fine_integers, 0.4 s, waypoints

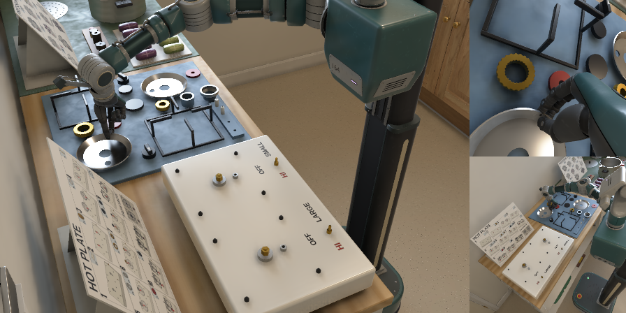R 655 -314 892, 13 32 -94, -36 -87 -34, 0, tips 16 40 124, 24 53 125, 7 54 126, -9 40 59, -21 40 54. Base. Camera 812 875 1767, -32 -69 -65, -90 43 -2
65456,-31414,89214,-27427,5406,-907,0,1567,4009,12387,2379,5323,12480,705,5352,12558,-941,4019,5914,-2120,3982,5385,0,0,0

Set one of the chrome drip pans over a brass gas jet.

65399,-31449,92001,-25693,5150,-1363,0,1641,5435,11764,2165,4736,12278,586,4468,12129,-993,4156,5658,-2140,4159,5080,-1,18,-2
